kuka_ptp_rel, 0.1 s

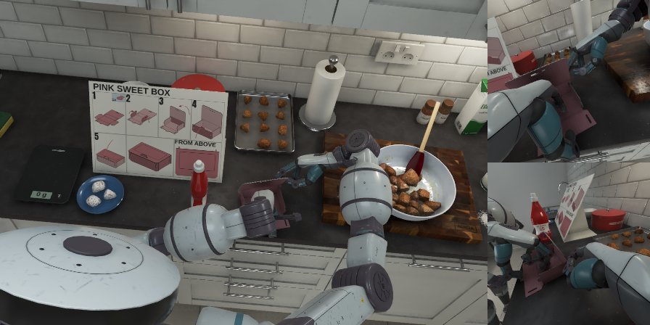R joints 70 37 -36 60 99 -102 -42, 719 -302 941, -55 20 -81, 36 93 -1, 0, tips 44 96 117, 41 136 149, 8 50 80. L joints 58 1 -62 104 2 -104 86, 608 -234 925, 5 -24 -97, -95 -32 3, 25, tips 24 -26 134, 25 -90 135, 8 -54 93. Torso joints 508. Camera -104 -209 2121, 60 7 -79, 20 -98 7

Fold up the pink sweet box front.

R: PTP_REL {A1 0.12, A2 -0.01, A3 0.01, A4 -0.03, A5 0.00, A6 -0.04, A7 0.03}
L: PTP_REL {A1 2.13, A2 -1.22, A3 -1.99, A4 -2.20, A5 0.32, A6 -2.25, A7 1.40}
